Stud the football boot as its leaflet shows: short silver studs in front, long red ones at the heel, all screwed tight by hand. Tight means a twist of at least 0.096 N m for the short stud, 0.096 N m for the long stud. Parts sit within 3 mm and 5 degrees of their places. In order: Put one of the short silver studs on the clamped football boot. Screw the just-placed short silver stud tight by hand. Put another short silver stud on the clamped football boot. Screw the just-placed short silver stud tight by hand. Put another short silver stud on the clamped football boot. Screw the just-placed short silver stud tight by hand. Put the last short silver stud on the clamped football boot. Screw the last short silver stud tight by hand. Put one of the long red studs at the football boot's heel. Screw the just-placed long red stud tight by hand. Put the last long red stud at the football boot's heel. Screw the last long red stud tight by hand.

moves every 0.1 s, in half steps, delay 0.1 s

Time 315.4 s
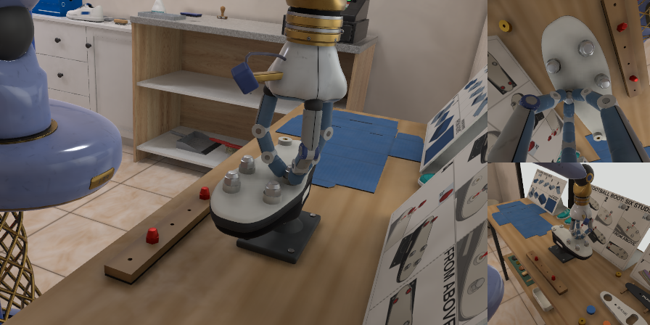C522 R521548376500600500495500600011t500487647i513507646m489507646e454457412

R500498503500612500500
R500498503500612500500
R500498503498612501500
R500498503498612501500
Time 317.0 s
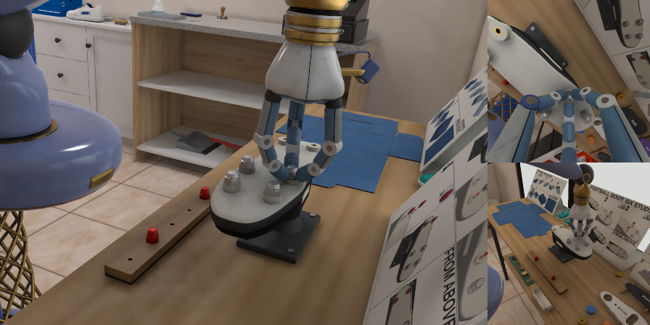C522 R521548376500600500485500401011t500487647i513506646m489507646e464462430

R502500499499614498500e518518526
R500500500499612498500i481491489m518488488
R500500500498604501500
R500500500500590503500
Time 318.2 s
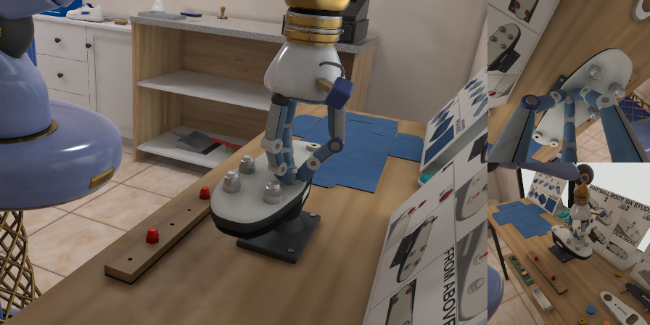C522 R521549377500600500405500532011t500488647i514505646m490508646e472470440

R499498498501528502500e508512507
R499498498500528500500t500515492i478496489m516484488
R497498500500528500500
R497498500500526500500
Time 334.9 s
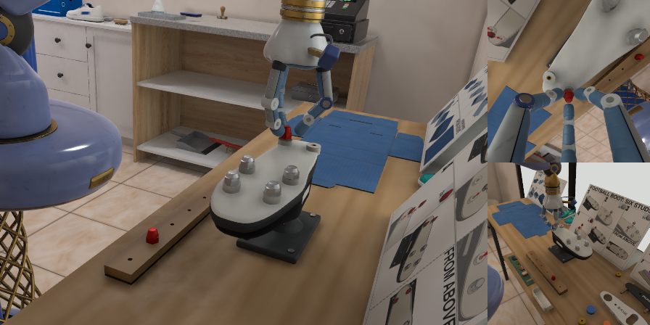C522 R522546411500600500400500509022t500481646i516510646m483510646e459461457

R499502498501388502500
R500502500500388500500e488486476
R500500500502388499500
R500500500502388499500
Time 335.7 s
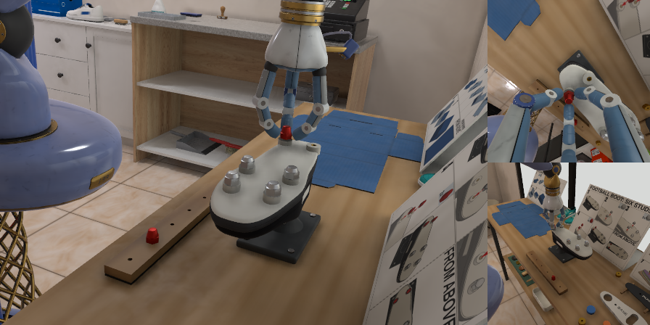C522 R522547411500600500503500400023t500481646i517510647m483510647e454454444

R500502500501388502500e498496481
R500502500502390499500
R500502500502390499500
R500500500500388500500
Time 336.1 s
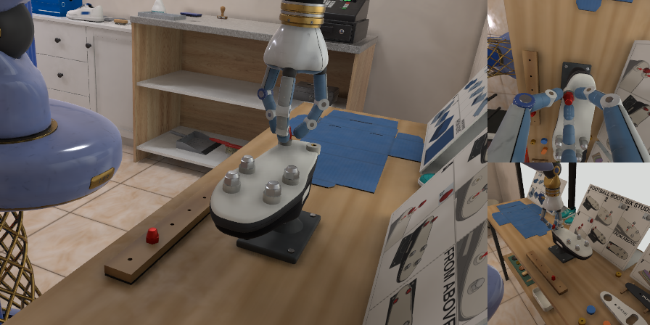C522 R522547411500600500576500435023t500481646i517510647m483510647e453453439

R500500500501388502500
R500500500501388502500
R500500500503388500500
R500498500502388499500
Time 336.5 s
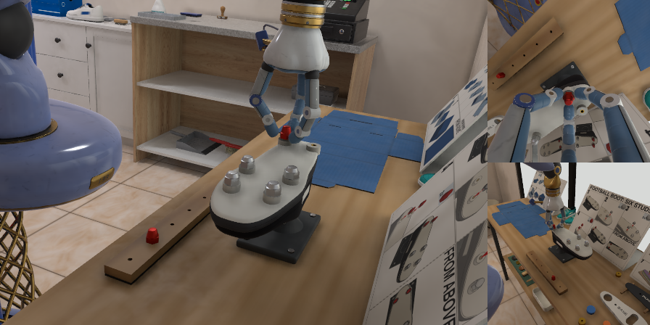C522 R522547411500600500599500513023t500481646i517510647m483510647e452452434

R500498500502388499500
R500500500500388500500e497498487
R500500500501388502500
R500500500501388502500
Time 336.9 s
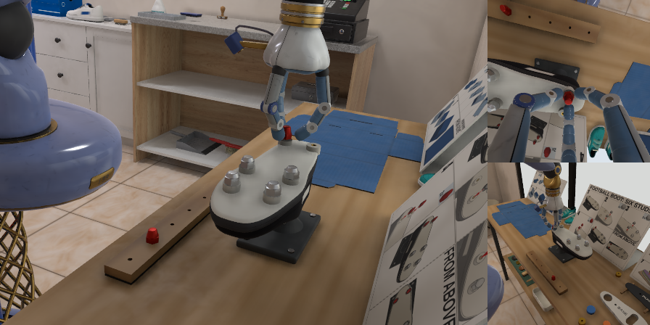C522 R522547411500600500557500582023t500481646i517510647m483510647e450451430

R499500498502388499500
R499502498502388499500
R500502500500388500500
R500502500500388500500
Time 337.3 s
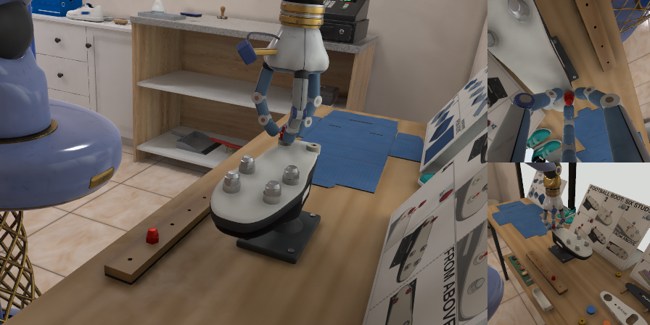C522 R522548411500600500477500597023t500481646i517510647m483510647e450451426

R500502500503388500500
R500500500503414500500
R500500500500458500500
hold
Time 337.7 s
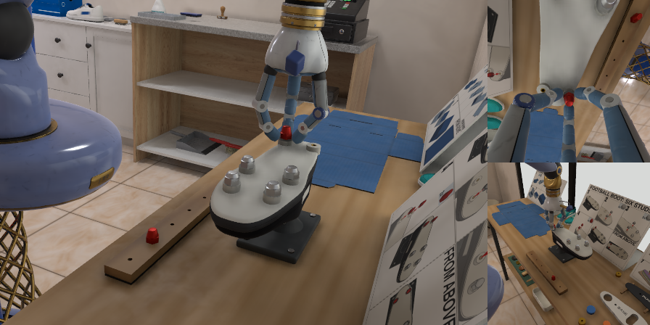C522 R522548411500600500420500560023t500481646i517510647m483510647e449451421

hold
hold
Rt500504501i495497500m505497500
hold
Rt500505500i495497499m505497499
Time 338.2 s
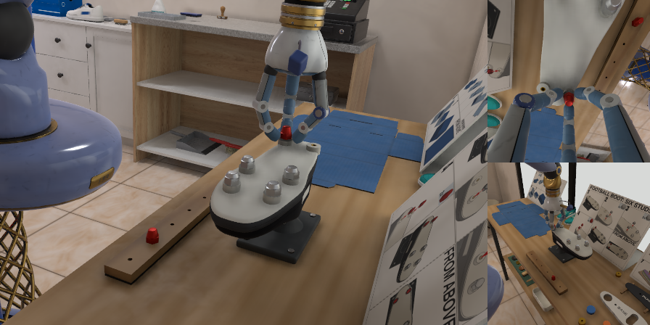C522 R522548411500600500419500559021t500482646i516509647m484510647e449451421

Rt500506500i499499500m505497500
Rt500502499i497498499m503498499
Rt500505497i492496496m507496496
Rt500506496i490494494m509495494
Ri491495495m508495495
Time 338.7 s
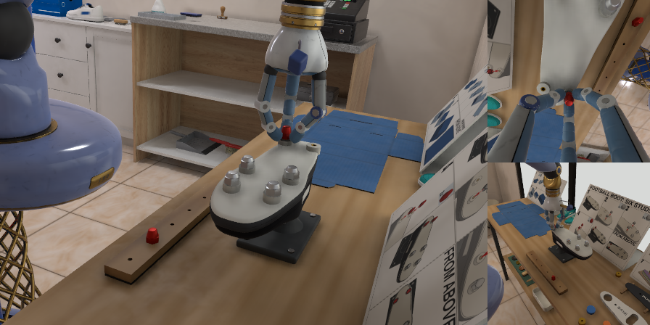C522 R522548411500600500419500559013t500486647i513507647m488507647e449451421

R500500500500524500500
R500500500500570500500e503498520
R500500500499602498500
R500498500497610500500t500507497i490495495m509495495
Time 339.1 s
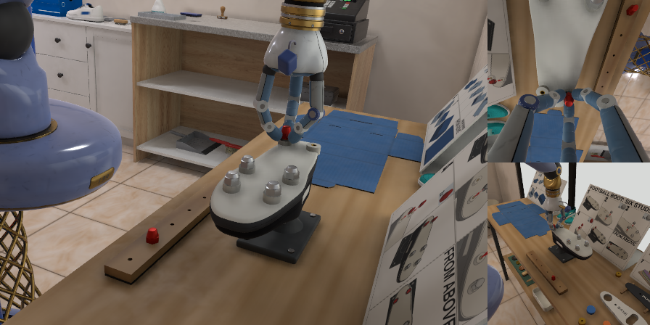C522 R522548411500600500435500576013t500486646i512507647m488507646e449451423

R500498500498610501500t500508497i489494495m510494495
R500500500500612500500t500509496i488494494m511494494
R500500500500612500500
R500500500498612501500
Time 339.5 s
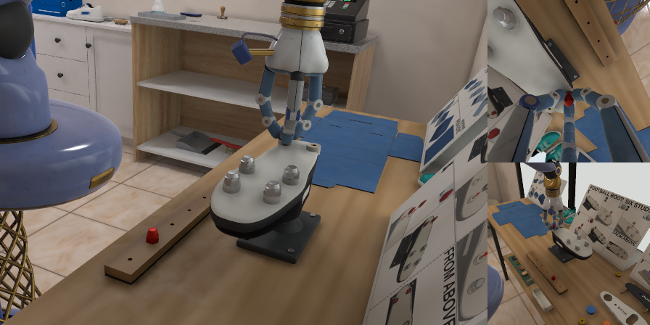C522 R522548411500600500512500599012t500486647i512507647m488507646e450451427

R500500500498612501500
R500498500499612498500
R500498500499614498500
R500498500500614500500e506504526
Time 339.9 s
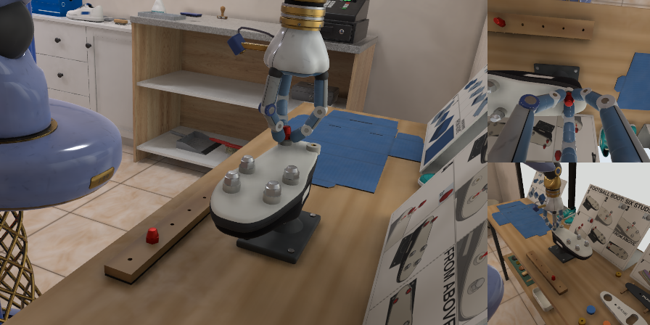C522 R522548411500600500582500557012t500486647i512507647m489507646e451451431

R500500500500612500500
R501500502498610501500
R500498500498612501500
R500500500498612501500
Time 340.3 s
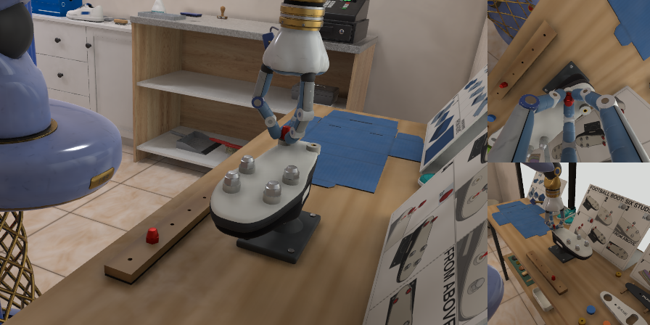C522 R522548411500600500597500477012t500486647i512507647m488507646e452452436

R500500500499610498500
R500498500499612498500
R500498500498612501500
R500500500498612501500e509510531
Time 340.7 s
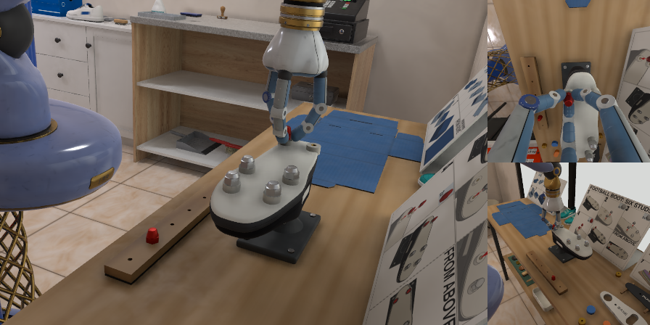C522 R522548411500600500548500412012t500486647i512507647m488507646e454453441

R500500500497612500500
R500498500499612498500
R500500500500612500500
R500500500498612501500
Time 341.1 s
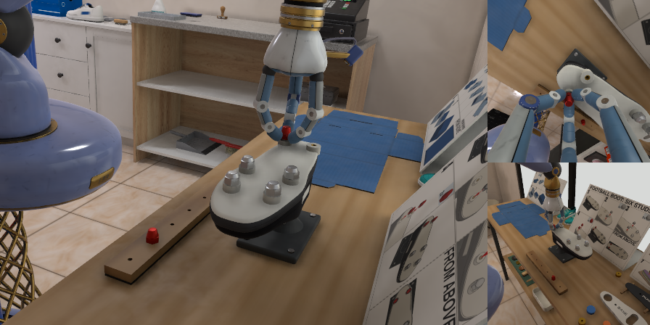C522 R522548411500600500467500406012t500486647i512507647m488507646e455455447

R500500500498612501500m510493494
R500498500498612501500e513518536
R500498500498612501500
R500500500497612500500
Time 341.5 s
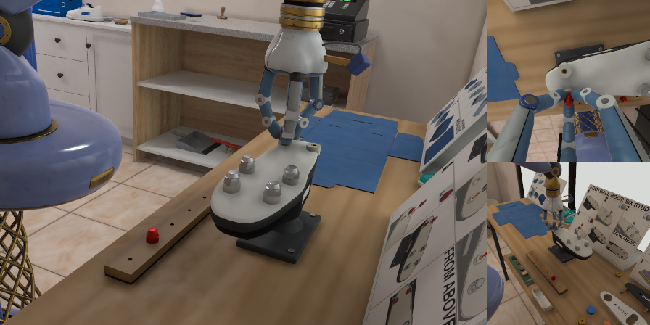C522 R522548411500600500408500462012t500486647i512507647m488507646e458459453

R500500500499612498500
R500500500500610500500e515528532
R500498500500586500500e516532533
R500498500498544501500
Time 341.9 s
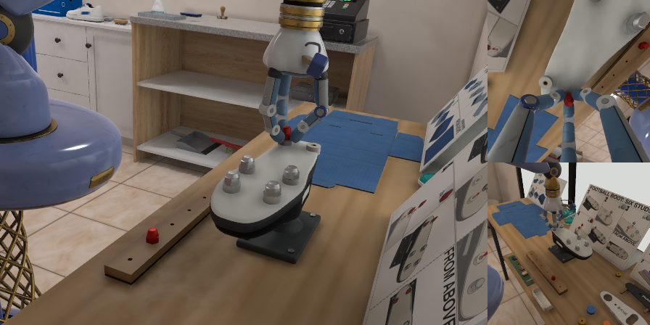C522 R522548411500600500409500542012t500486647i512507647m488507646e461463460

hold
Rt500507496i489495494m509494495
Rt500506497i491496495m507495496
Rt500503499i495498498m504498498
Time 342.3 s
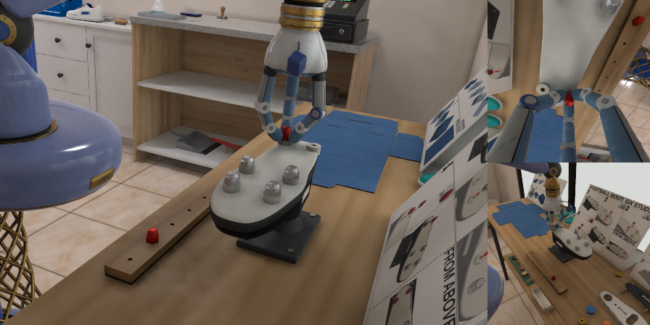C522 R522548411500600500419500559012t500486646i512507647m488507646e462466462

Rt500501500i500499500m501500500
Rt500499500i501500500m499500500
R500500500t500499500i501501500m499501500
Rt500498499i501501499m498501499
Rt500497500i502501500m498501500
Rt500497500i503502500m497501500
Rm498501500
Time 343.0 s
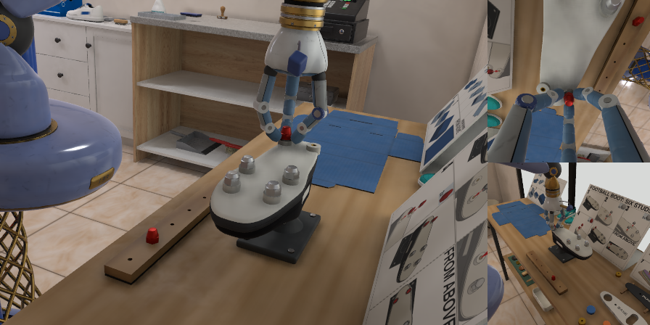C522 R522548411500600500419500559019t500482647i515509647m485509647e462466462

hold
hold
R500498500500474500500
R500498500502430499500
R500498500502400499500
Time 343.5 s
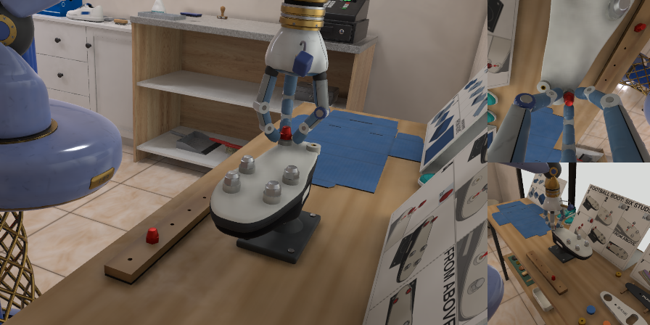C522 R522548411500600500411500546023t500481647i517510647m484509646e462465462

R500498500500390500500
R500496500500388500500
R500496500502388499500
R500498500502388499500
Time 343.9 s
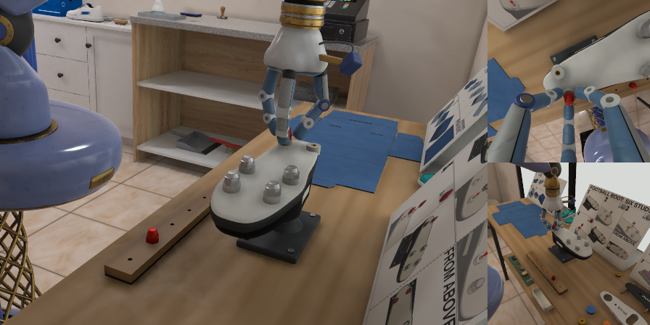C522 R522548411500600500406500467023t500481647i517510647m484509646e459460455

R500498500500388500500e490486475
R500498500500388500500
R500500500501390502500
R499500498503388500500
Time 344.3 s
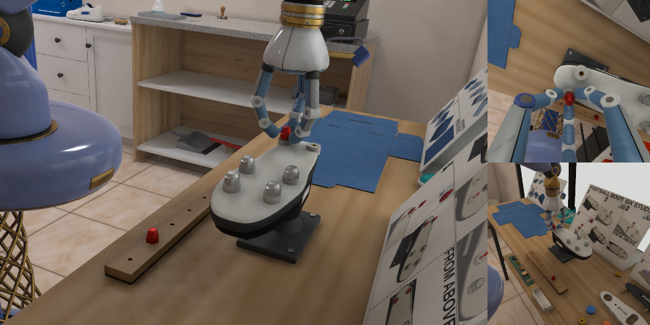C522 R522548411500600499462499408023t500481647i517510647m484509646e456456449

R500500500502388499500
R500498500502388499500
R500498500501390502500
R500500500501388502500e495494481
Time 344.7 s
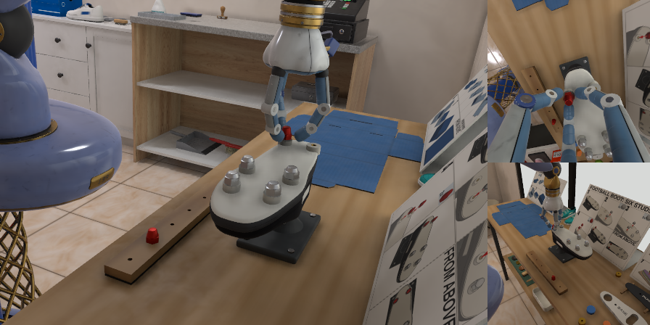C522 R522547411500600500543500410023t500481647i517510647m484509646e454454443

R500500500502388499500
R500500500502388499500
R499498498501388502500
R500500500501388502500
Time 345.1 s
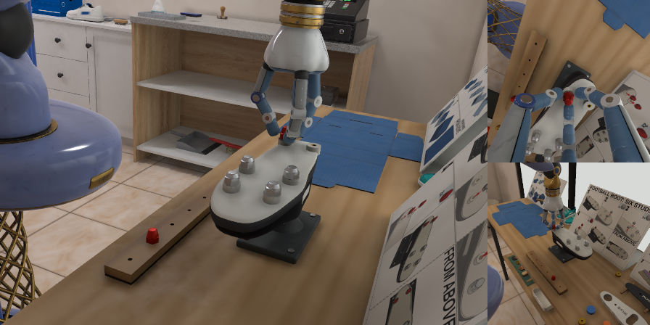C522 R522548411500600500596500471023t500481647i517510647m484509646e452452438

R501500502503388500500
R500500500502390499500
R499498498502388499500
R500498500500388500500e497498487
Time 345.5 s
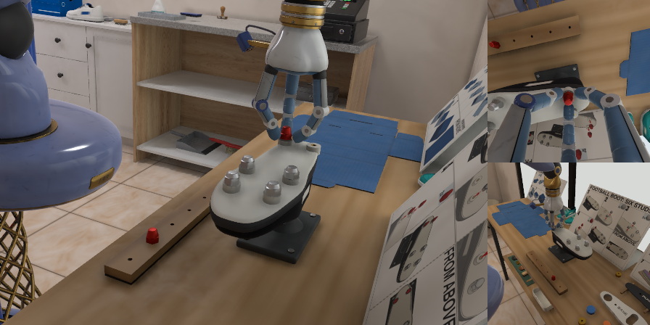C522 R522548411500600500586500552023t500481647i517510647m484509646e451451433

R500500500500388500500
R500502500501388502500
R499500498501388502500
R500500500502388499500
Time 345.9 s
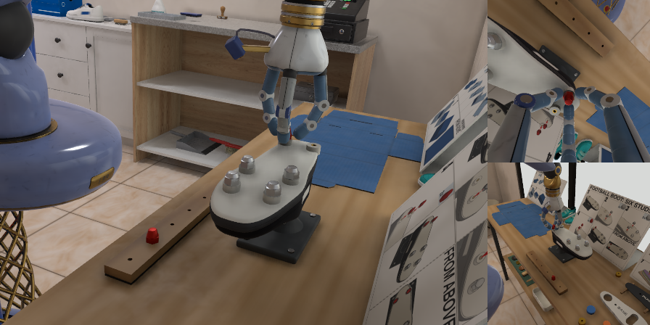C522 R522548411500600500518500598023t500481647i517510647m484510646e451451429

R500502503502388499500
R500502500500390500500
R499502498501390502500
R499500498503412500500
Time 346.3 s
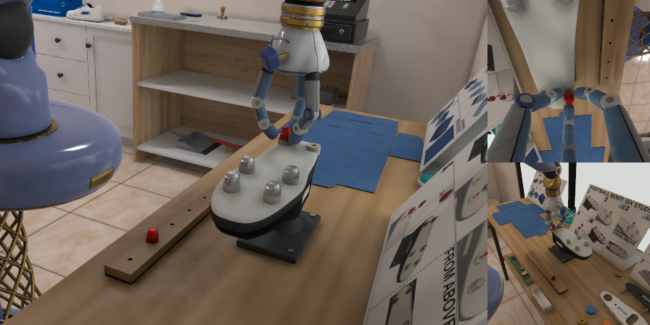C522 R522548411500600500440500580023t500481647i517510647m484509646e450451424

R500500500502458499500
hold
hold
R500500500500500500500
hold
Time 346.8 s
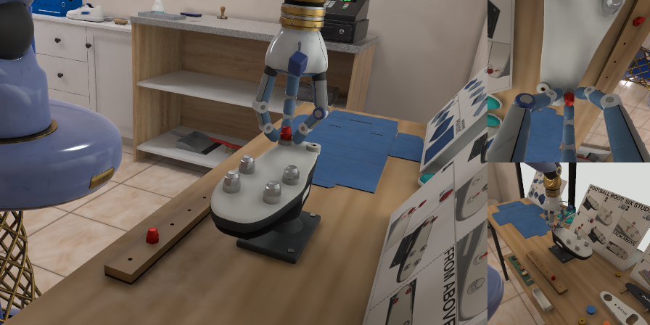C522 R522548411500600500419500559023t500481647i517510647m484509646e449451422

hold
Rt500505500i495497500m504498500
hold
Rt500506500i494497499m504497500
Rt500506500i498499499m504497500
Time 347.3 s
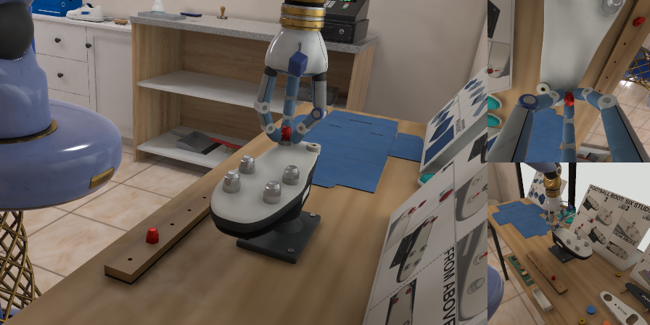C522 R522548411500600500419500559016t500485647i514508648m487508647e449451422

Rt500501500i498498499m501499500
Rt500504497i493496496m505497497
Rt500507496i489494495m508495495
Ri490494495
R500498500500526500500m507496496
R500498500500570500500e503498520
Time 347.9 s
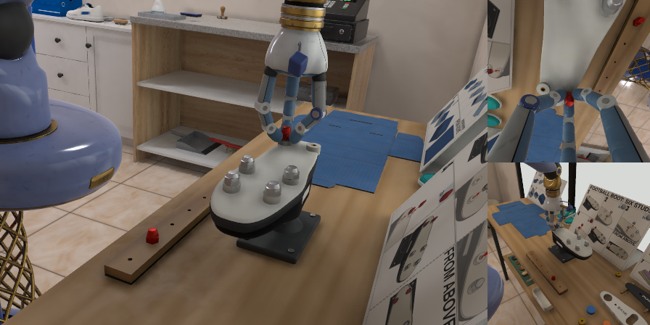C522 R522548411500600500419500559013t500486647i513507647m488507646e449451422

R498498501498600501500
R498498501498610501500t500508496i489494494m509495495
R500500500498612501500t500509495i488494494m510495495
R498498501497612500500t500510495m510494494
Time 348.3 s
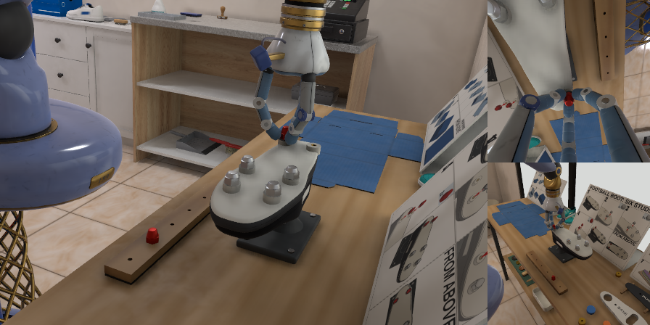C522 R522548411500600500471500596012t500486647i513507647m488507646e450451426

R498498501497612500500
R498498501500612500500
R500498500500612500500
R500498500500612500500
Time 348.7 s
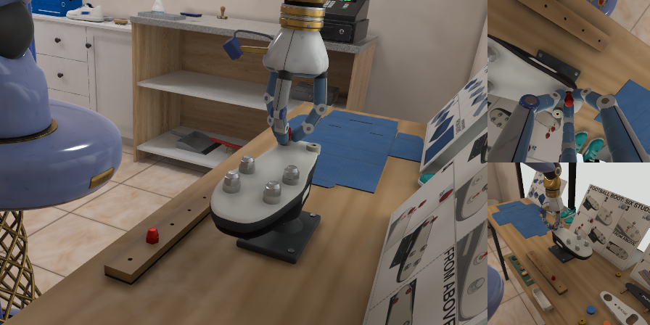C522 R522548411500600500552500586012t500486647i512507647m488507646e451451430

R500498503498612501500e506504526
R500498503498612501500
R501498502497612500500
R500498500499612498500
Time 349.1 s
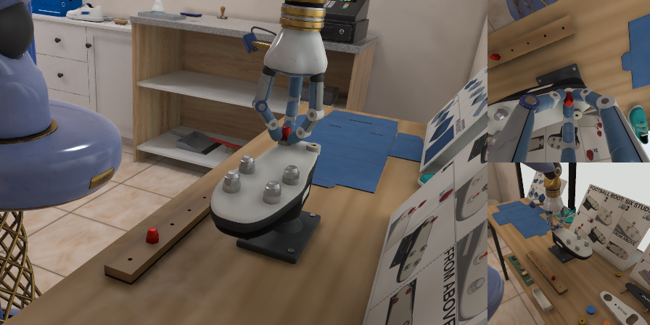C522 R522548411499600500598501519012t500486647i512507647m487506646e452452435

R500498500499612498500
R500498500500612500500
R500498500498612501500e510508528
R500498500498612501500
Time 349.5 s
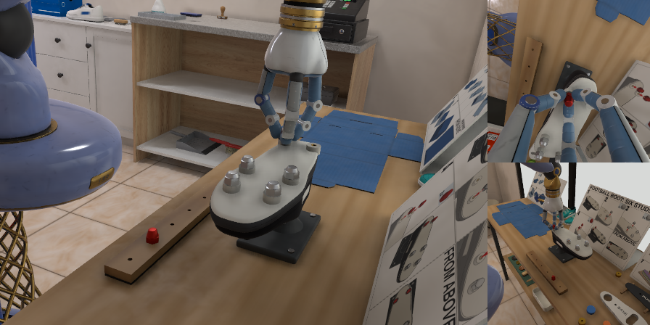C522 R522548411500600500580500440012t500486647i512507647m488507646e453453439

R500498500497612500500
R500498500499612498500
R500498500499612498500
R500498500498612501500e511514532
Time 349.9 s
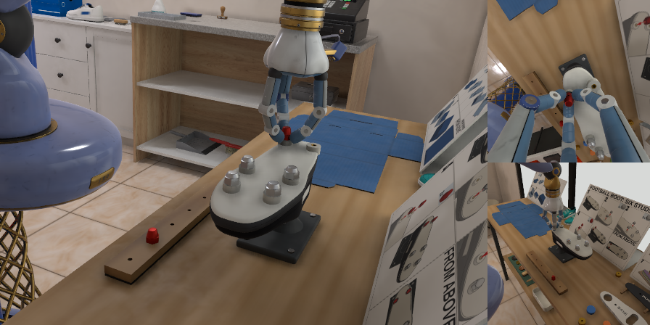C522 R522548411500600500508500400012t500487647i512507647m488507646e455454445

R500498500498612501500
R500498500498612501500
R499498498500612500500i490492494m511494494
R500498500500612500500
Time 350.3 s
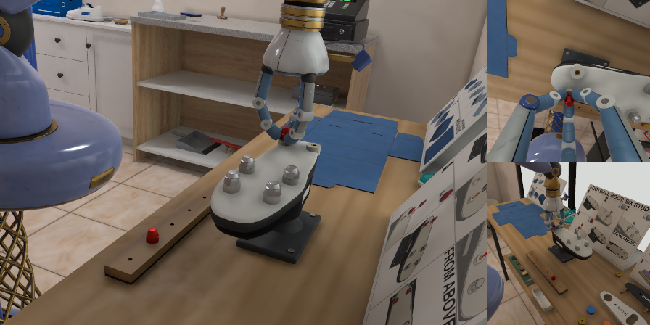C522 R522548411500600500432500427012t500487647i512507647m488507646e457458451

R500498500497612500500
R500498500498612501500e514526537
R499498498498612501500
R499498498498612501500i488494494
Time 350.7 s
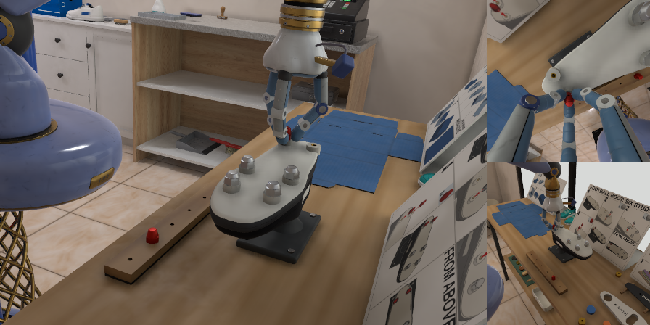C522 R522548411500600500400500502012t500487647i513506647m488507646e460462458

R499498498500586500500
R500498500500542500500
hold
Rt500506497i492496496m507495496
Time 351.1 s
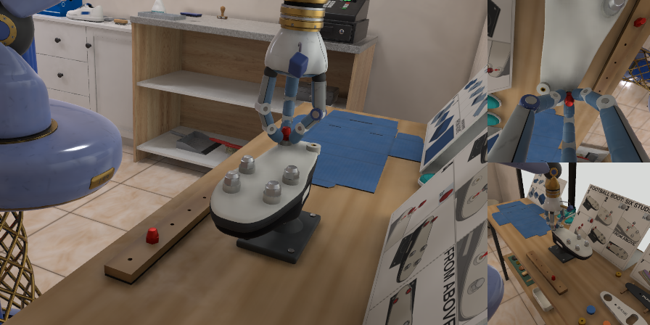C522 R522548411500600500419500558012t500487647i513507647m488507646e462466462

R500498500500500500500
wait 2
Rt500503498i495498498m504498498
Rt500499500i499500500m501500500
Ri501500500m499500500
Rt500499500i501501500m499501500
Rt500498500i502501500m498501500
Rt500497500i502501500m497501500
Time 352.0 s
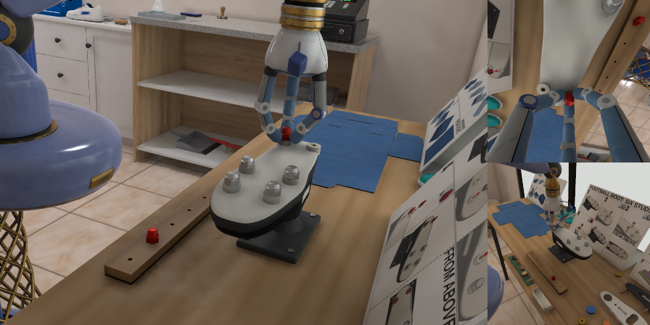C522 R522548411500600500419500559016t500485647i515508648m487508647e462466462

Rt500497500i503502500m497501500
Rt500497500i502501499
hold
hold
R497500500500474500500
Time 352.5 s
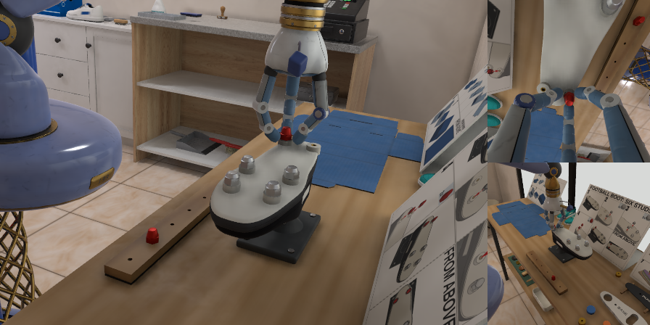C522 R522548411500600500419500559023t500481647i517509647m484510647e462466462

R498498501500430500500
R500498500500400500500
R500498500502390499500
R500498500502388499500
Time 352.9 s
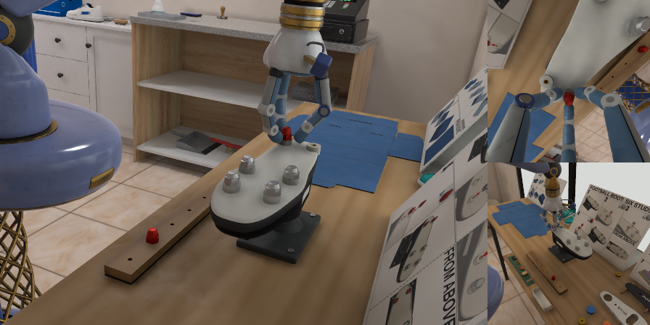C522 R522548411500600500402500519023t500480647i517510647m484510647e460463459

R500496500500388500500e490482475
R500496500500388500500
R500498500502388499500
R500498500502388499500
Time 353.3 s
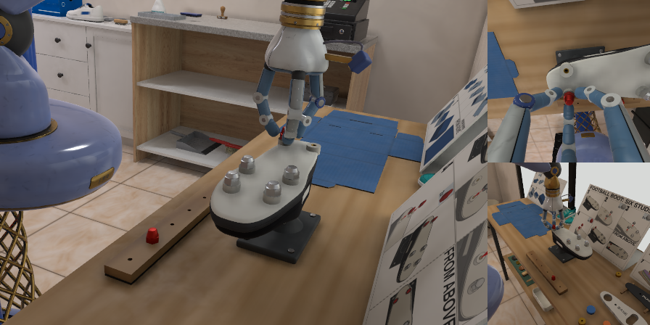C522 R522548411500600500421500439023t500480647i517510647m484510647e458458453

R500500500501390502500
R500500500501388502500
R500500500502388499500
R500498500502388499500
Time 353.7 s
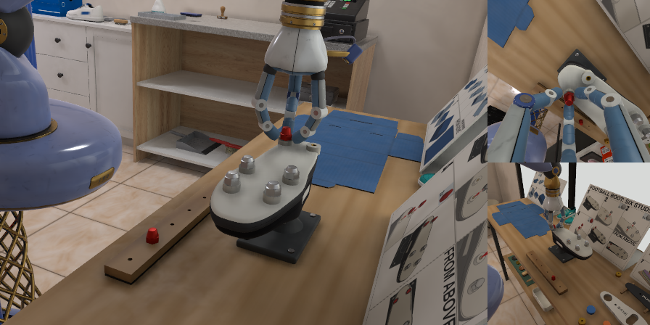C522 R522548411499600500492500400023t500480647i517510647m484510647e455455446

R500498500502388499500e494494479
R500500500503390500500
R498500501501390502500
R500500500500388500500
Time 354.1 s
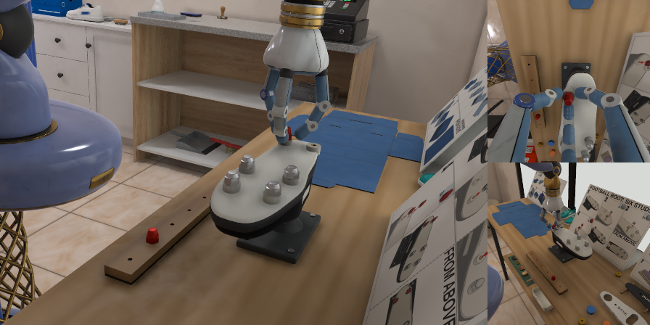C522 R522548411500600500569500427023t500480647i517510647m484510647e453453441

R500498500502388499500
R500498500503390500500
R500500500501388502500
R500500500500388500500
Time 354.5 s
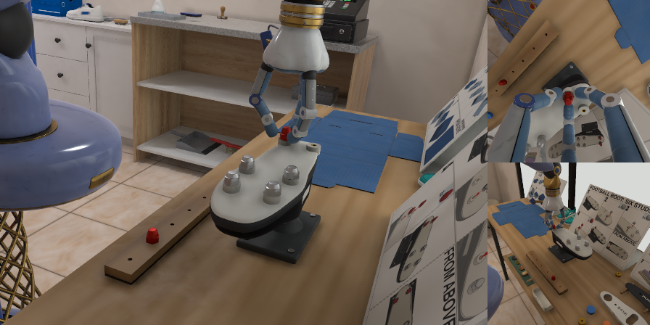C522 R522548411500600500600500502023t500480647i517510647m484510647e452452435

R500500500502388499500
R499500498502388499500e496498485
R500500500500388500500
R500500500500388500500
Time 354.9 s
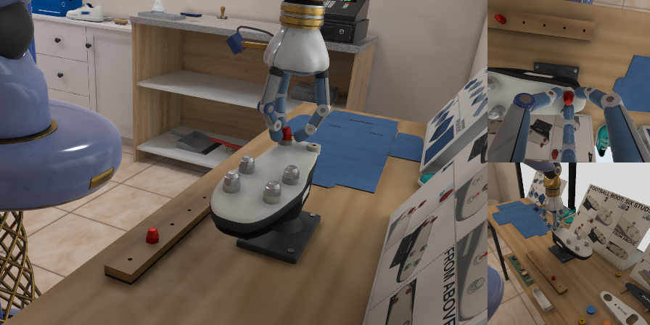C522 R522548411500600500565500576023t500480647i517510647m484510647e451451431

R500500500501388502500
R500500500501388502500
R500502500502388499500
R499502498502388499500
